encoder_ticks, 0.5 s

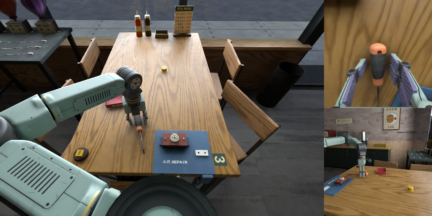R joints -73 97 98 118 87 80 -58, 640 112 21, 0 0 -100, 25 -97 0, 53. Torso joints 602. Base. Head 0 50. Camera 233 0 597, 64 0 -77, 0 -100 0
1213,3153,3164,3392,3042,2955,1384,53,602,0,0,2048,2048,2616

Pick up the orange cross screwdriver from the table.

1213,3153,3164,3393,3042,2954,1383,12,602,0,0,2048,2048,2616
